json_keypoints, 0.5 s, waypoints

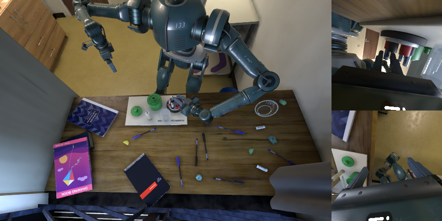R 315 -282 202, 1 0 -100, -65 -76 -1, 110. L 311 126 66, -34 -90 -26, 94 -35 -1, 21. Base. Camera 720 321 839, -36 -26 -90, -43 90 -9
{"right": {"points": [314.3, -282.4, 321.6, 357.6, -232.8, 202.1, 272.5, -331.1, 201.2]}, "left": {"points": [351.6, 234.5, 96.7, 330.0, 118.8, 65.6, 291.7, 133.0, 66.0]}, "base": [0.0, 0.0, 0.000]}

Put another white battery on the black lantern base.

{"right": {"points": [314.4, -282.4, 321.7, 357.7, -232.6, 202.3, 272.7, -331.0, 201.2]}, "left": {"points": [364.5, 271.5, 144.0, 347.5, 161.3, 95.3, 308.9, 174.6, 95.6]}}
